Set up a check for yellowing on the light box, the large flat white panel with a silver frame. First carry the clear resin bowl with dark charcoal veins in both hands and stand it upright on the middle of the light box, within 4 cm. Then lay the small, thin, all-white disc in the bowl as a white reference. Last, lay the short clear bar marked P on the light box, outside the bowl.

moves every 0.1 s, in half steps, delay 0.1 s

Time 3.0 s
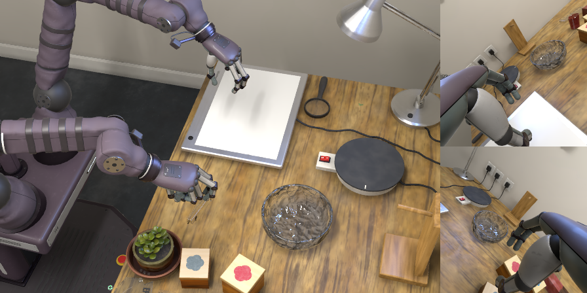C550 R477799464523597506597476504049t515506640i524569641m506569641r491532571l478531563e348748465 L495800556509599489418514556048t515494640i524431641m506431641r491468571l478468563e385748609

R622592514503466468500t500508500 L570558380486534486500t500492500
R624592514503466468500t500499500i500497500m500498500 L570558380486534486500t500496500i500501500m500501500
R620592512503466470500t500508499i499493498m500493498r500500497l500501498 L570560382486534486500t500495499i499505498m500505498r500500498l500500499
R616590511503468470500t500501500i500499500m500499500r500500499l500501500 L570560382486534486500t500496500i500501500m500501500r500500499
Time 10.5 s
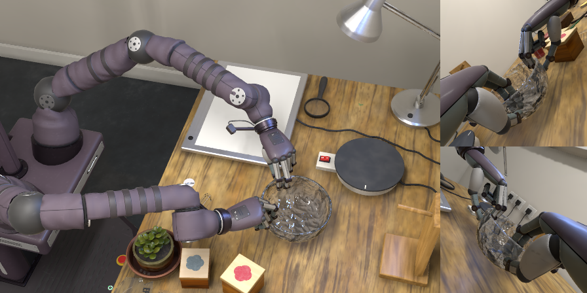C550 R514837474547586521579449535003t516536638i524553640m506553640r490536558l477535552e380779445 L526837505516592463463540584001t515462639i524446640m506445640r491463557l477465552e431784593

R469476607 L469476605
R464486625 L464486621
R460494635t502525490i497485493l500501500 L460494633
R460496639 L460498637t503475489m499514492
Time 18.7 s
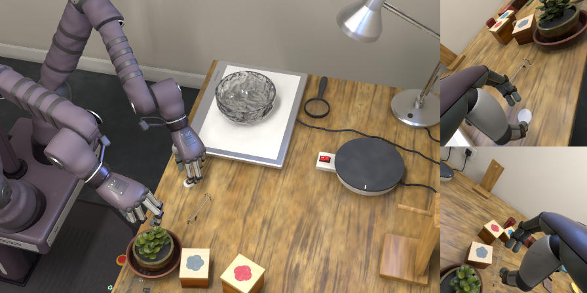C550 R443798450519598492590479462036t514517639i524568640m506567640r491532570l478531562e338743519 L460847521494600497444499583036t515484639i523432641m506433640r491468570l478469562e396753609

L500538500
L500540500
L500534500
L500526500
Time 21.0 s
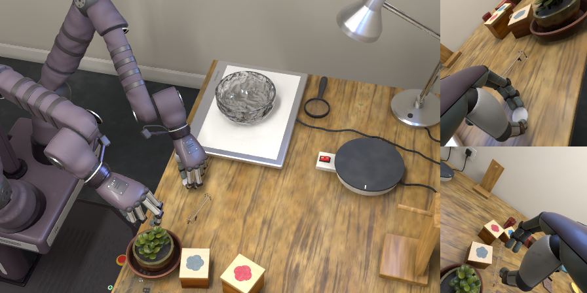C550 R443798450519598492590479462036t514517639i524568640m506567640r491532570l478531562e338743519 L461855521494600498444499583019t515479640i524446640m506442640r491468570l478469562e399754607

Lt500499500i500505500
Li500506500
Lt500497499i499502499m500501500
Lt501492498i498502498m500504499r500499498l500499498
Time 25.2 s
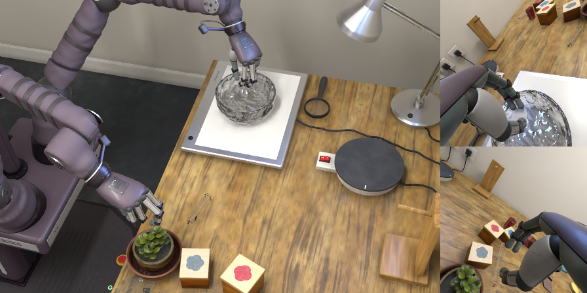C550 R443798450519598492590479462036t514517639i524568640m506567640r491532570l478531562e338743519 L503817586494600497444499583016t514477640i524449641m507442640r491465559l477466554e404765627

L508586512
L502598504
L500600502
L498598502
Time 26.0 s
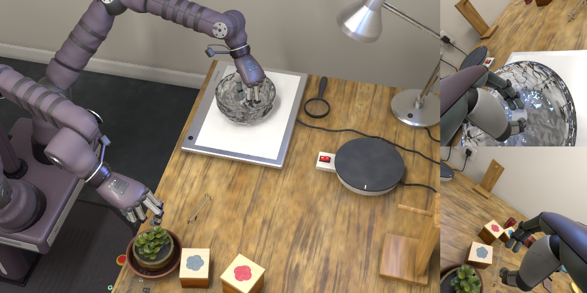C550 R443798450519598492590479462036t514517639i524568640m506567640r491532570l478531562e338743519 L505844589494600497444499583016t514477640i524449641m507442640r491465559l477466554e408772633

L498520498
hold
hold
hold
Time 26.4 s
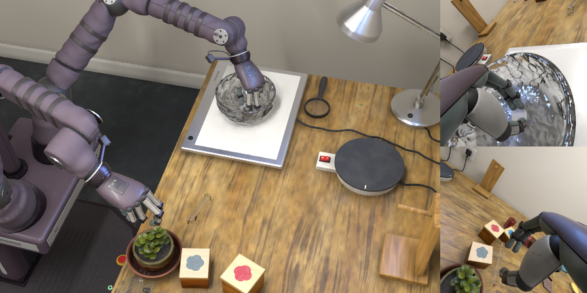C550 R443798450519598492590479462036t514517639i524568640m506567640r491532570l478531562e338743519 L505848589494600497444499583016t514477640i523449641m507442640r491464559l477466554e409773633

Ll500499499
Lt501495499i500499499m500501499r500501502l500500501
Lt501499500i500492500m500497500r500502506l501502505
Lt501502500i501489500m500495500r500502507l500501506
Li500489501m500495501r500501507l500501506
Lt500504500m500495501r500501506l500501505
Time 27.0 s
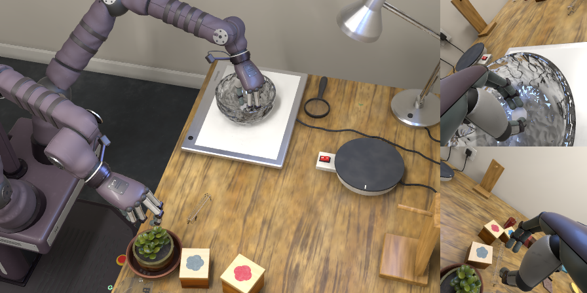C550 R443798450519598492590479462036t514517639i524568640m506567640r491532570l478531562e338743519 L505848589494600497444499583022t515477639i524441640m507439640r491467566l478467559e409773633

hold
Lt500503500m500496501l500501501
Li500498500
L498494498
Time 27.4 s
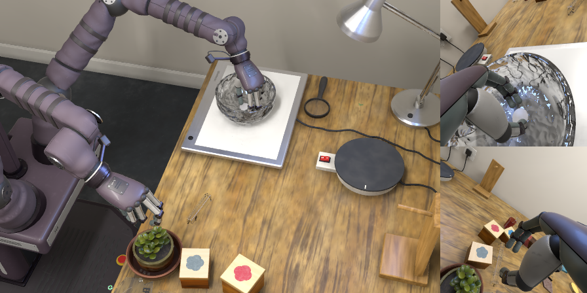C550 R443798450519598492590479462036t514517639i524568640m506567640r491532570l478531562e338743519 L505848589494600497444499583028t515480639i523438641m506437640r491468570l478468563e409773633

L498486498t500503500i500495500m499494501
L498468498t500504500
L496446498t500502500i500498500
L496420500t500499500m501501500
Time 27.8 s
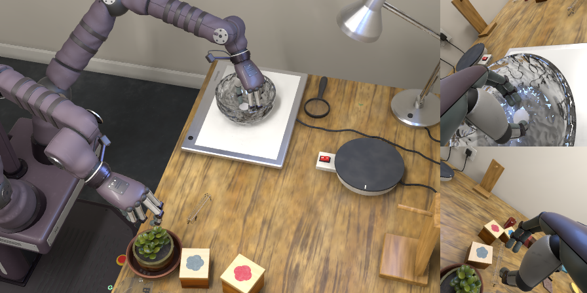C550 R443798450519598492590479462036t514517639i524568640m506567640r491532570l478531562e338743519 L506846589494600497444499583037t515484639i523433641m506431641r491467570l478469562e408772633

L496400498t500504500i500496500m501497499
L496390496t500504500e488480488
L492392486500498500500m500497500e488480484
L485412468500496500500
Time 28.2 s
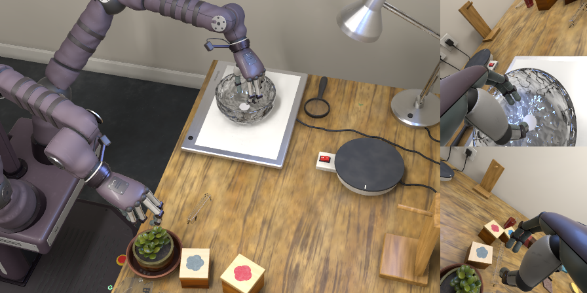C550 R443798450519598492590479462036t514517639i524568640m506567640r491532570l478531562e338743519 L505832589495600497444499583043t515487639i523429641m507428640r491467570l478469562e406769631

L478436445500494498500
L467466415502490498500
L457492393502486498500
L450510374502484498500
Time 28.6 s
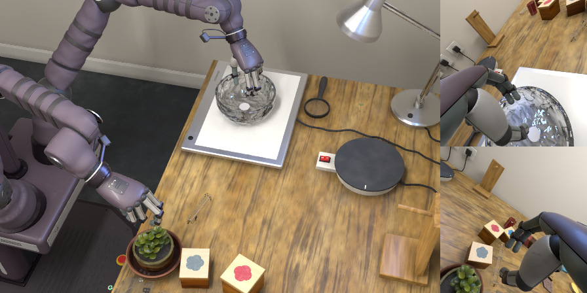C550 R443798450519598491590479462036t514517639i524568640m506567640r491532570l478531562e338744519 L503823583495600497442499581044t515487639i523429641m506428641r491467570l478469562e404765628

L446518368502484498500
L444522362502484498500
L444524362500482496500
L444524360500482496500
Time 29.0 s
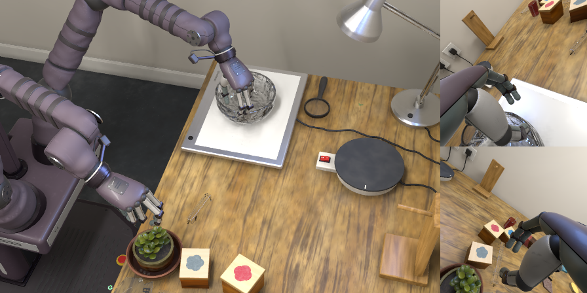C550 R443798450519598491590479462036t514517639i524568640m506567640r491532570l478531562e338744519 L495825561496600498434498575044t515487639i523429641m506428641r491467570l478469562e398757620

L444524362500482496500
L444524360502482496500
L444526360502482496500e508488448
L444526360500484496500e514492444
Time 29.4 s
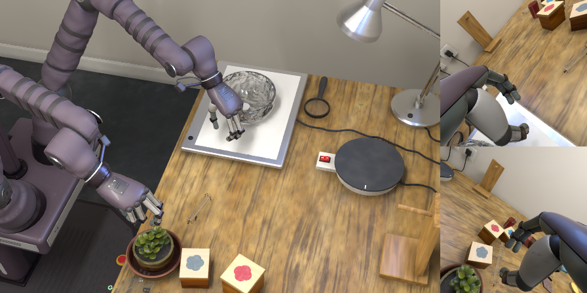C550 R443798450519598491590479462036t514517639i524568640m506567640r491532570l478531562e338744519 L488829542497600499428499569044t515487639i523429641m506428641r491467570l478469562e397755614

L444526360500484498500
L444526360500484498500
L444526360500482498500
L448528368500482496500
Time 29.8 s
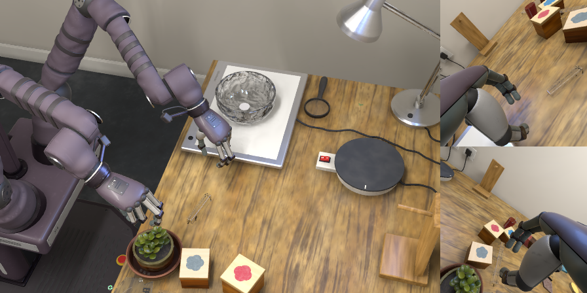C550 R443798450519598491590479462036t514517639i524568640m506567640r491532570l478531562e338743519 L480833521498600499422499563044t515487639i523429641m506428641r491467570l478469562e400754605

L452532379500484496500
L459534399500488496500
L466534419500492498500
L478530447
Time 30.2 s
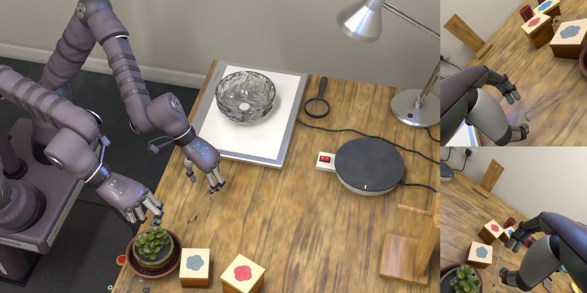C550 R443798450519598492590479462036t514517639i524568640m506567640r491532570l478531562e338743519 L472839500500600500417500556044t515487639i523429641m506428641r491467570l478469562e404755591

L485524468e517512478
hold
hold
hold
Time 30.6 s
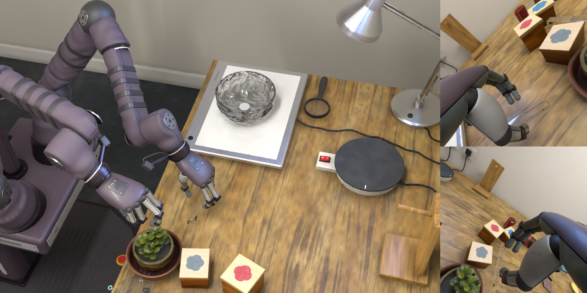C550 R443798450519598492590479462036t514517639i524568640m506567640r491532570l478531562e338744519 L470843495500600500416500554044t515487639i523429641m506428641r491467570l478469562e406756588

hold
hold
L498506500t500497500i500501500m500502500r500500499
L500512500t501493500i500503500m500504499r500500497l500499498
L500528500t500497500i500501500m500501500r500500499l501500500
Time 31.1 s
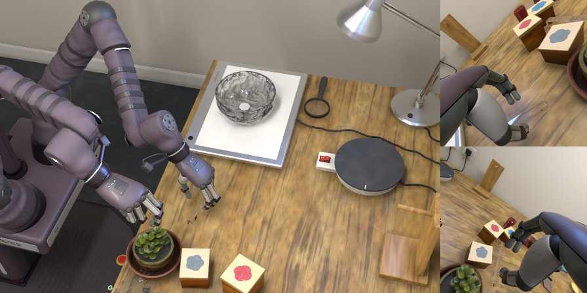C550 R443798450519598492590479462036t514517639i524568640m506567640r491532570l478531562e338744519 L470843495500600500416500554042t515486639i523429641m506429641r491467570l478469562e406756588

L500538500500502500500t500495499i500503499m500503499r500500498l500500499
L500548500500504500500t500502500i500501500m500501500r500500502l500500501
L500550500m500501500
L500544500500504500500l500500501
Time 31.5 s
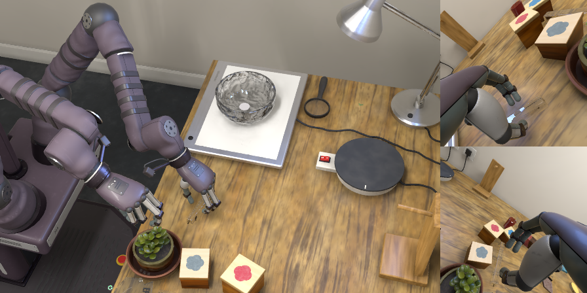C550 R443798450519598492590479462036t514517639i524568640m506567640r491532570l478531562e338744519 L470849494500600500417500555035t515482639i523432640m506432640r491468569l478468562e407757587

L498532500
L498518502
L498508502
hold
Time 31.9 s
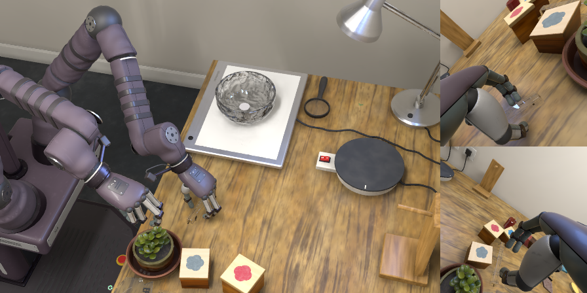C550 R443798450519598492590479462036t514517639i524568640m506567640r491532570l478531562e338744519 L470854494500600500417500556037t515484639i523432641m506432640r491467570l478468562e409759586

hold
hold
Lt500495500i500505500m500505500
hold
Li500505500m500505500
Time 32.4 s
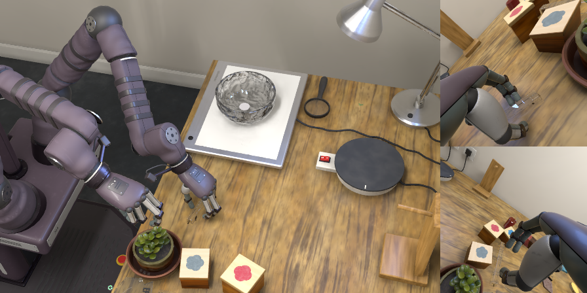C550 R443798450519598492590479462036t514517639i524568640m506567640r491532570l478531562e338744519 L470855495500600500417500556033t515482639i524434641m506434640r491467570l478468562e409759586

Lt500496500i500505500m500505500
Lt500496500i500505500m500505500
Li500505500m500505500
Lt500496500i500505500m500505500
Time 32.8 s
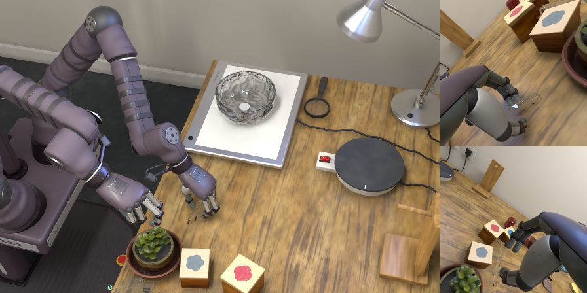C550 R443798450519598492590479462036t514517639i524568640m506567640r491532570l478531562e338744519 L470855494500600500417500556021t515477639i524441641m506441640r491467570l478468562e409759586

Lt500496500i500505500m500505500
Lt500496500i500505500m500505500
Lt500498499i500502499m500501499
Lt500490498i499504498m500503498r500500497l500500498
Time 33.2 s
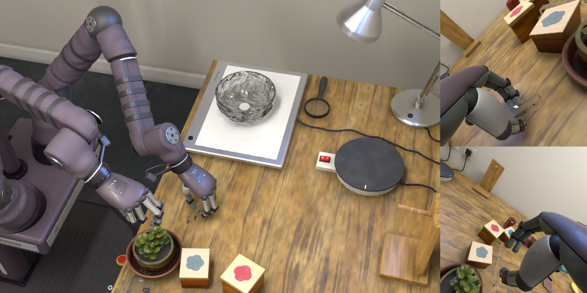C550 R443798450519598492590479462036t514517639i524568640m506567640r491532570l478531562e338743519 L470855494500600500417500556016t515476640i524445641m506445641r491467570l478468562e409759586

Lt501483495i498507496m499506496r500500496l500500497
Lt501481495i498508496m499508496
Li498510496m499509496r500500496l500499497
Ll500499497
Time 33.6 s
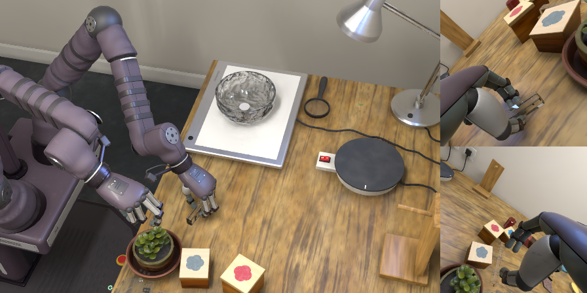C550 R443798450519598492590479462036t514517639i524568640m506567640r491532570l478531562e338744519 L470855495500600500417500556014t515474639i523445640m506445640r491467566l478468559e409759586

Lr500499497l500499497
Lt502482495r500499497l500499497
hold
Li499509497r500499497l500499497
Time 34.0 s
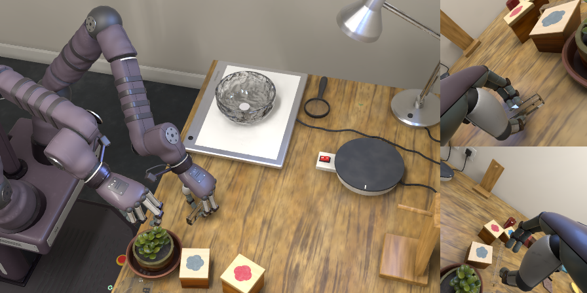C550 R443798450519598492590479462036t514517639i524568640m506567640r491532570l478531562e338744519 L470855495500600500417500556013t515474639i523445640m506445640r491466562l478467556e409759586

hold
L498490500r500499497l500499498
L498482500
L502466504r499499498l499499499
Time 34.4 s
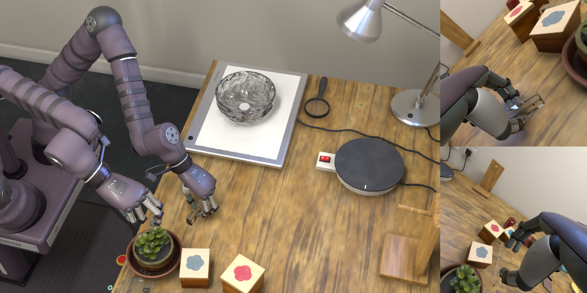C550 R443798450519598492590479462036t514517639i524568640m506567640r491532570l478531562e338744519 L470854494500600500417500556013t515474639i524445641m506445640r491465559l478466553e409759586

L506454510
L521448527500498500500
L537450543500494500500
L560462568500490500500
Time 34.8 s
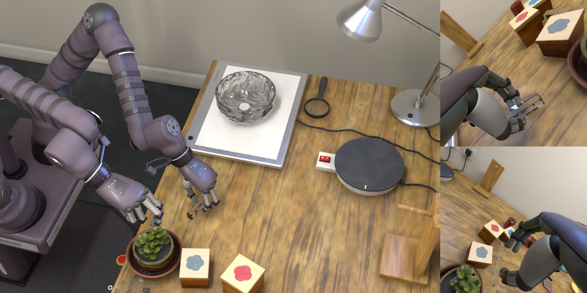C550 R443798450519598492590479462036t514517639i524568640m506567640r491532570l478531562e338743519 L472848496500600500417500556013t515474639i524445641m506445640r490465558l477465552e408758587

L577474590500486500500
L591486607500484500500
L599490615500484500500
L603492617500484498500e517514543
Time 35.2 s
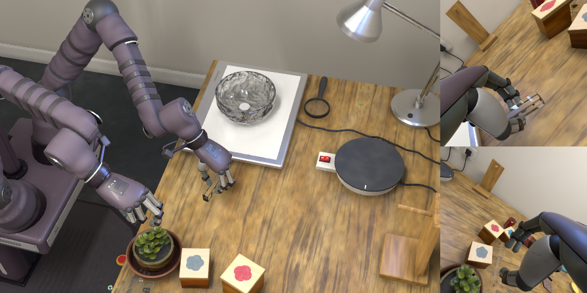C550 R443798450519598492590479462036t514517639i524568640m506567640r491532570l478531562e338743519 L484844509500600500414500550013t515474639i524445641m506445640r490465558l477465552e407757593

L603494619500482498500
L605494619500482498500
L603494619500482500500
L603494619500482500500
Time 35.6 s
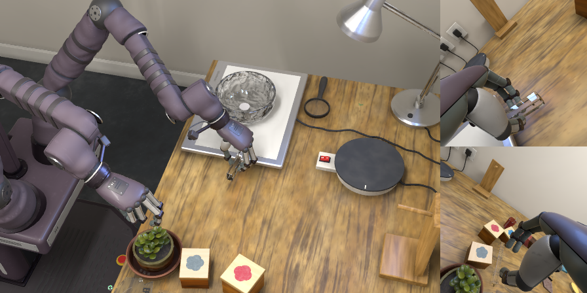C550 R443798450519598492590479462036t514517639i524568640m506567640r491532570l478531562e338743519 L502844530500600500409500541013t515474639i524445641m506445640r490465558l477465552e410760600

L603494619500484500500
L599498615500484498500
L593502607500486498500
L579510590500488498500
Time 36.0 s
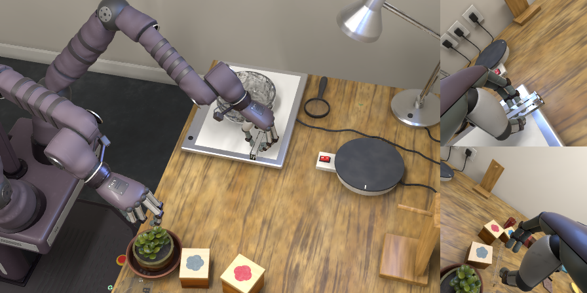C550 R443798450519598492590479462036t514517639i524568640m506567640r491532570l478531562e338743519 L516843545500600500406500534013t515474639i524445641m506445640r490465558l477465552e414764603

L562520572502490500500
L539524547e526532511
L521526529
L510522512500498498500
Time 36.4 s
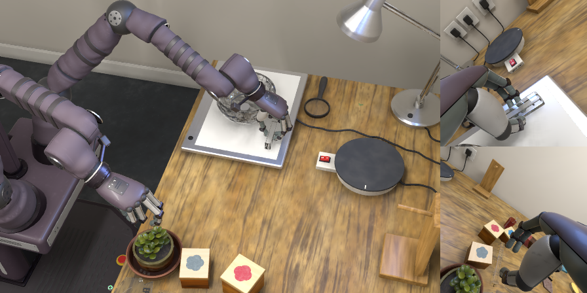C550 R443798450519598492590479462036t514517639i524568640m506567640r491532570l478531562e338743519 L525846556499600500404499530013t515474639i524445641m506445640r490465558l477465552e419769605

L504516506i498510496r500499500
hold
L498502500
hold
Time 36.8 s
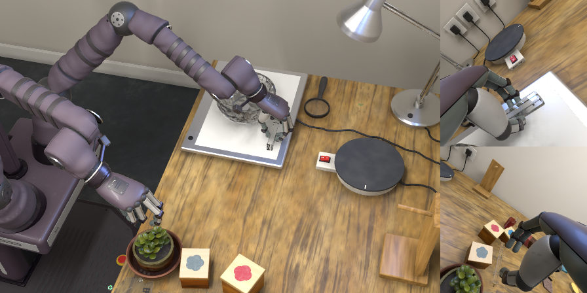C550 R443798450519598492590479462036t514517639i524568640m506567640r491532570l478531562e338744519 L526849557500600500404500529013t515474639i524445641m506445640r490464558l477465552e420771606

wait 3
L498498498
hold
hold
L498498498t501491498i499505498m500504498
Lt500499500i500500501m500501500
Lt500502500i500498500m500498500
Lt500504500i500496500m500496500
Lt500509500i500489499m500489500r500501503l500501502
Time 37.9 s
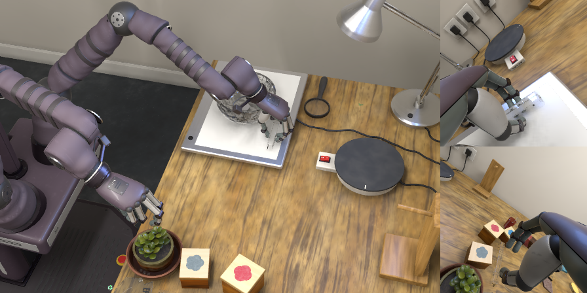C550 R443798450519598492590479462036t514517639i524568640m506567640r491532570l478531562e338744519 L526849557500600500404500529017t515476640i524443641m506444640r490464558l477465552e420771606

Lt500509500r501503507l501502505
Lt500504500r501504508l501502505
Li500498500r501503508l501501506
L496494500r500501505l500501505
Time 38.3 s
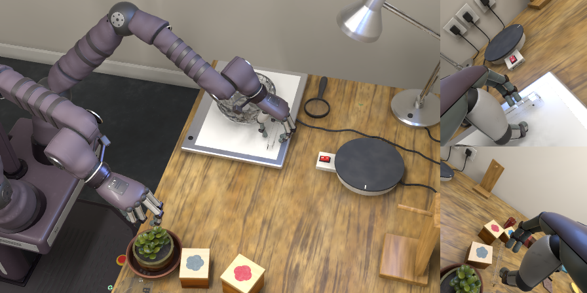C550 R443798450519598492590479462036t514517639i524568640m506567640r491532570l478531562e338744519 L526849557500600500404500529035t515484640i524433640m506433641r491467565l478467557e420771606

L496486500r500500503l500501504
L496474500r500500502
L498456500l500501501
L498438498
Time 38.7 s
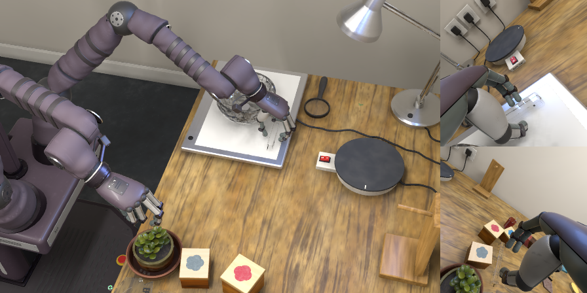C550 R443798450519598492590479462036t514517639i524568640m506567640r491532570l478531562e338744519 L526847557500600500404500529034t515483639i524433640m506433641r491468570l478468562e419770606

L496418494l500500501
L488406484t500512500i500488500m501488500
L481398475t500513500m501487500
L471396461
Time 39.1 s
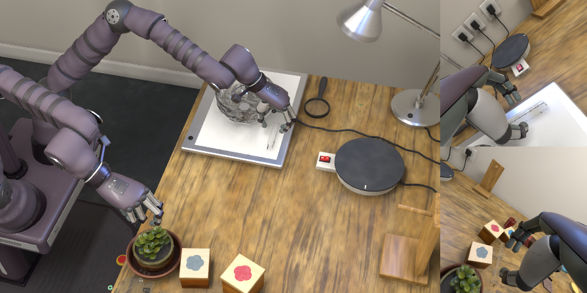C550 R443798450519598492590479462036t514517639i524568640m506567640r491532570l478531562e338744519 L526836556500600500404500529046t515488640i524427641m506427641r491468570l478468563e418768605

L464396449
L458402441
L458410443
L463428451
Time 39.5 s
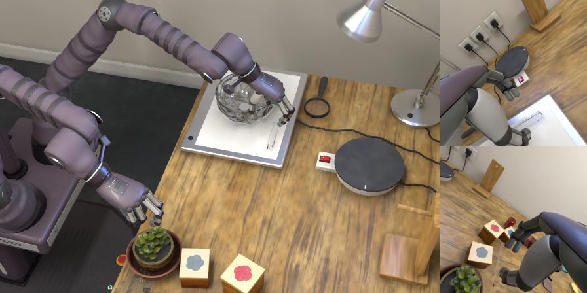C550 R443798450519598492590479462036t514517639i524568640m506567640r491532570l478531562e338744519 L521820549501600500404501529060t515496640i524421640m507420641r491468570l478468563e414764603

L473446463
L483464475
L488480488
hold
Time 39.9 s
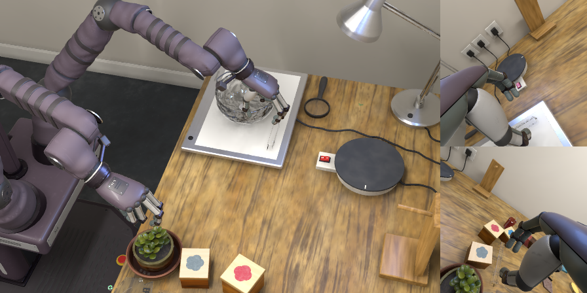C550 R443798450519598492590479462036t514517639i524568640m506567640r491532570l478531562e338744519 L517812543500600500404500529060t515496640i524421640m507420641r491468570l478468563e411761600

hold
hold
hold
hold
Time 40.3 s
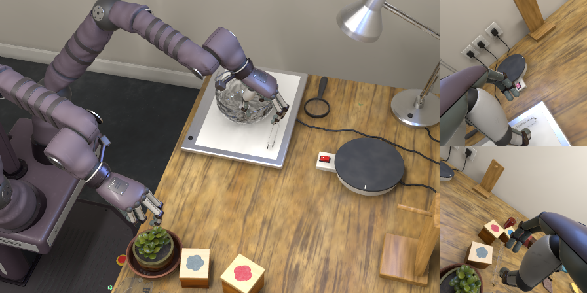C550 R443798450519598492590479462036t514517639i524568640m506567640r491532570l478531562e338744519 L516812543500600500404500529060t515496640i524421640m507420641r491468570l478468563e411761600

hold
hold
hold
hold
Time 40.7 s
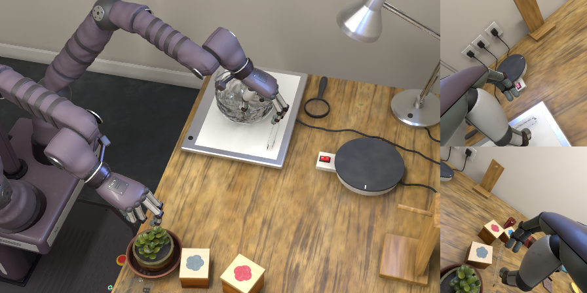C550 R443798450519598492590479462036t514517639i524568640m506567640r491532570l478531562e338744519 L516812543500600500404500529060t515496640i524421640m507420641r491468570l478468563e411761600

done
